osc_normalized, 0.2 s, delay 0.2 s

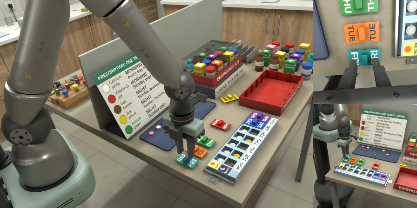R 378 -209 865, 0 0 -100, 19 -98 0, 28. Camera 1 -662 1412, 47 71 -53, 78 -61 -13

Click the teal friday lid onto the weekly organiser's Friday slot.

[0.001, -0.002, -0.052, 0.000, 0.000, 0.000, 0.49]
